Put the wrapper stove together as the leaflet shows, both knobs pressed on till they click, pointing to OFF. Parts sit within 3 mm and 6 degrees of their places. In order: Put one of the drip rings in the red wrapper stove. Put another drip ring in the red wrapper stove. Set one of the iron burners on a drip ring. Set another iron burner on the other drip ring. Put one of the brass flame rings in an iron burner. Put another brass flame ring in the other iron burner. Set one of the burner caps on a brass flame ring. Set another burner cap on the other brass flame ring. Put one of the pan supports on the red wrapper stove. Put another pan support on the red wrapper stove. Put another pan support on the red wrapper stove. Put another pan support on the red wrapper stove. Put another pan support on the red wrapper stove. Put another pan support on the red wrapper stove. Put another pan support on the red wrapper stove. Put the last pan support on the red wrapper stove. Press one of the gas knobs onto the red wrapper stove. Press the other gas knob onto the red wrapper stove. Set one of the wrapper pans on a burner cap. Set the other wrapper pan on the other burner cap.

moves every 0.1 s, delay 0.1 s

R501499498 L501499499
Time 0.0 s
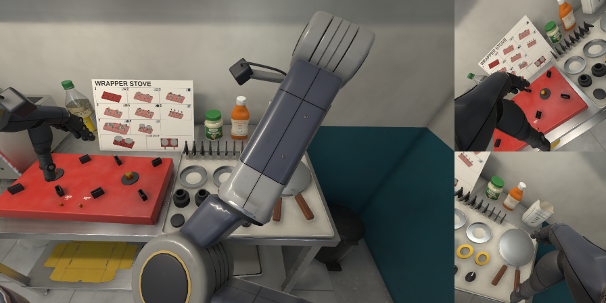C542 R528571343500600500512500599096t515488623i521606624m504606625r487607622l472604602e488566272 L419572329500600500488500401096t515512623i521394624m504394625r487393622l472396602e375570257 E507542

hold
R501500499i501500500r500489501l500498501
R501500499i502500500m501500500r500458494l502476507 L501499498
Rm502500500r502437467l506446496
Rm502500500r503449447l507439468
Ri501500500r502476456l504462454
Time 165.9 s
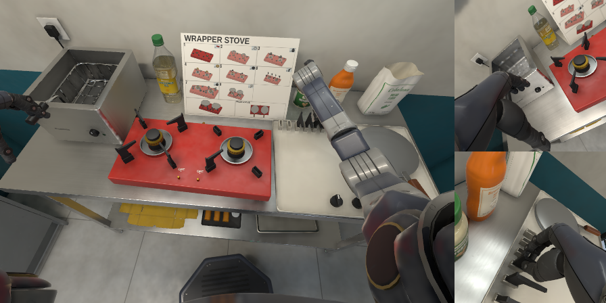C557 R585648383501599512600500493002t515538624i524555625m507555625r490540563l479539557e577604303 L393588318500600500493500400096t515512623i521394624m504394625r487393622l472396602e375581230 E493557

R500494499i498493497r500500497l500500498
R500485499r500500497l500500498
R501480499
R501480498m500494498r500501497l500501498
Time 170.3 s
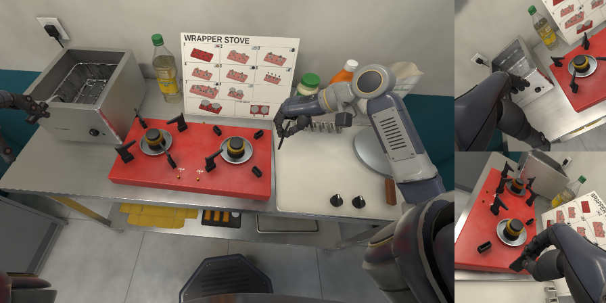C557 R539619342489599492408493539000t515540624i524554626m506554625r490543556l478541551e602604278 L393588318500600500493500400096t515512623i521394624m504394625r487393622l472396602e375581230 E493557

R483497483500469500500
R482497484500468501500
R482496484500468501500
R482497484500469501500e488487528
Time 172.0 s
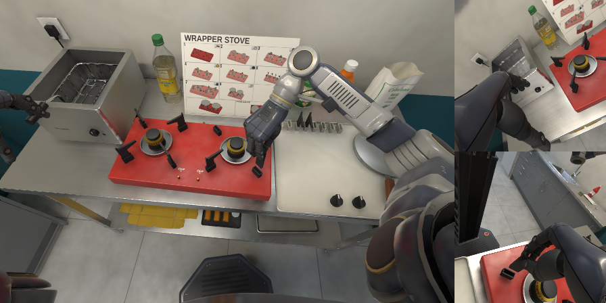C557 R522621327501599486421492439000t515540624i524554625m506554625r490543556l478541551e594589303 L393588318500600500493500400096t515512623i521394624m504394625r487393622l472396602e375581230 E493557

R500516499
R501513499
R501510499
R501512499
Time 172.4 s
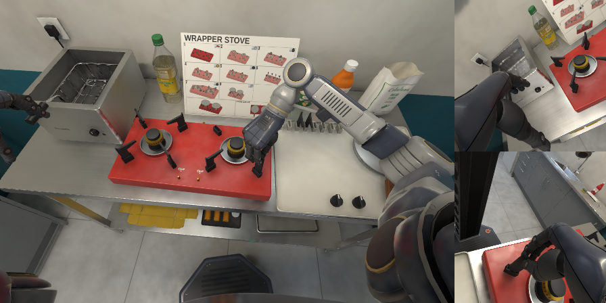C557 R522627327501599486421493439000t515540624i524554625m506554625r490543556l478541551e594592301 L393588318500600500493500400096t515512623i521394624m504394625r487393622l472396602e375581230 E493557

R501513499e500502498
R501511499
R501508499t507545470i493472484
hold
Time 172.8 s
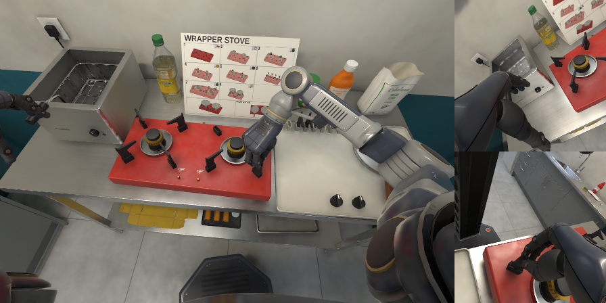C557 R522633327501599486421493439000t515540624i524554625m506554625r490543556l478541551e593594300 L393588318500600500493500400096t515512623i521394624m504394625r487393622l472396602e375581230 E493557

hold
R501500499
hold
Rt505536480i495479489m498481489
Rt501513495i498492497m500493497
Rt500499500i500501500m500501500
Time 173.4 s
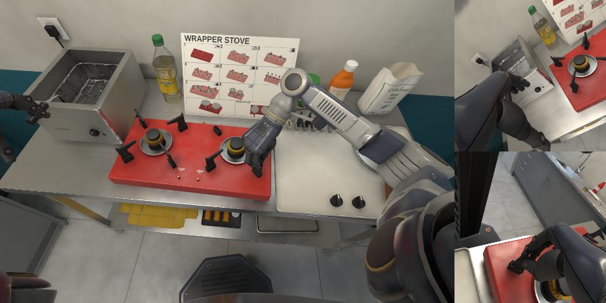C557 R522634327501599486421493439000t515540624i524554625m506554625r490543556l478541551e593594300 L393588318500600500493500400096t515512623i521394624m504394625r487393622l472396602e375581230 E493557

Rt500498500i500502500m499502500
Rt500498500i500503500m499503500
Rt500497500i500504500m500504500
Rt500496500i500505500m500504500r500498503l500500503
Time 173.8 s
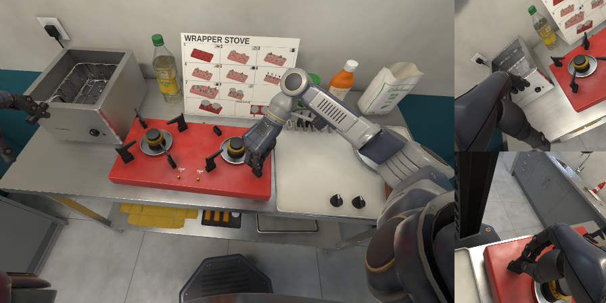C557 R522634327501599487421493439005t515537624i524557626m506557626r490543556l478541551e593594300 L393588318500600500493500400096t515512623i521394624m504394625r487393622l472396602e375581230 E493557

Ri500503500r500499503l501499503
Rr500498507l501498506
hold
R501498499r500500504l500500503
